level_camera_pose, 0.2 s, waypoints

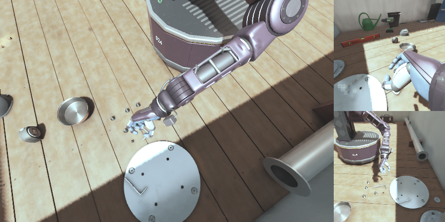R -89 392 39, -17 73 -67, -97 1 25, 10, tips 14 22 89, 15 53 90, 5 36 62, -9 34 55, -18 33 49. Camera 555, 0 95 31, 100 0 0
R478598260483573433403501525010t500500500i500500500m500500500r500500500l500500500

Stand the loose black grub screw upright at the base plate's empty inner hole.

R474603254496580440400496501011t500499501i499503501m501500500r500501500l501500500
